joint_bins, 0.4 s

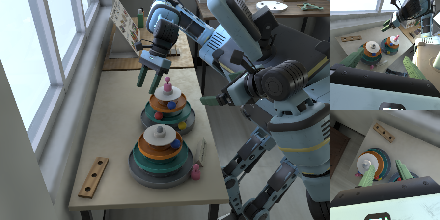R joints -14 134 72 120 -82 71 58, 496 -165 1068, 47 13 -87, 26 -96 0, 58. L joints 112 46 -25 113 -62 86 10, 414 152 1211, 13 -85 -52, -94 -27 20, 110. Torso joints 341. Base. Camera 859 715 1649, -36 -73 -58, -89 46 -1

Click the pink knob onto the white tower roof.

125 110 110 132 106 133 150 135 128 128 129 128 128 128 128 255 128 128 128 128
